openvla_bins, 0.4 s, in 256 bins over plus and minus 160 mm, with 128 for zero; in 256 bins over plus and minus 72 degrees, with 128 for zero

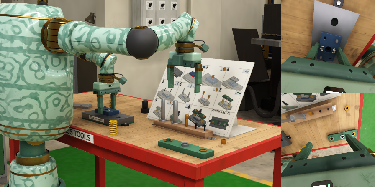R 149 -23 1505, -1 98 17, 69 14 -71, 110. L -141 70 1824, -1 98 18, -73 12 -68, 56. Base. Camera 439, 0 -98 -18

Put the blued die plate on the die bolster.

128 128 128 128 128 128 255 128 131 129 128 128 128 105 128 128 128
